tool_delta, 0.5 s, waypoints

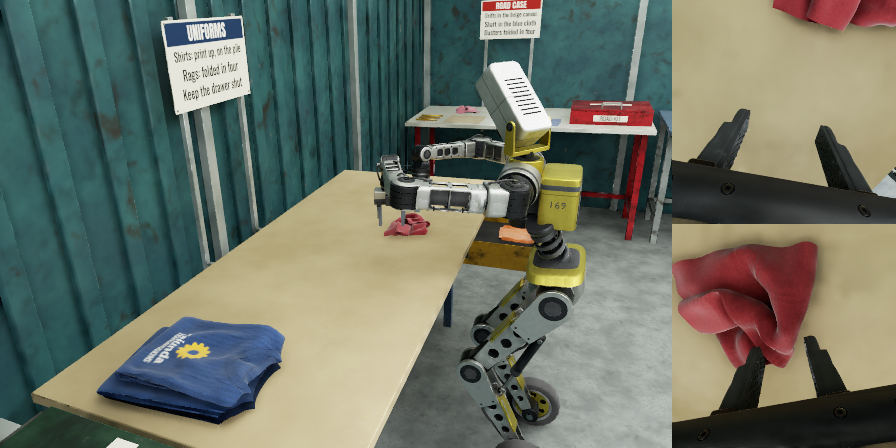R 280 730 1944, -7 98 -16, 33 18 93, 40. L 157 698 1735, 2 100 3, 99 -1 -15, 66. Base. Camera 1620, -2 37 93, 100 5 0

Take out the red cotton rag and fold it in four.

R495535466501503469510 L548487511498500461489 B500500500
